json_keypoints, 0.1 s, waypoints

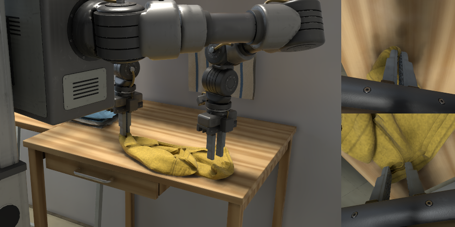R 418 -278 60, 0 0 -100, 98 -20 0, 25. L 400 49 52, 0 0 -100, 99 -13 0, 5. Base. Camera -528 -834 524, 76 57 -31, 61 -79 3
{"right": {"points": [417.5, -278.3, 180.4, 395.7, -273.7, 60.4, 439.8, -282.4, 60.4]}, "left": {"points": [400.1, 48.7, 172.3, 411.9, 47.0, 52.3, 387.2, 50.2, 52.4]}, "base": [0.0, 0.0, 0.000]}

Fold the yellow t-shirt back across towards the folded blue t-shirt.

{"right": {"points": [380.1, -234.3, 187.0, 356.3, -229.3, 67.0, 404.8, -239.3, 67.1]}, "left": {"points": [398.5, 49.0, 172.7, 412.4, 46.6, 52.8, 385.9, 50.3, 52.6]}, "base": [0.1, 0.0, 0.000]}
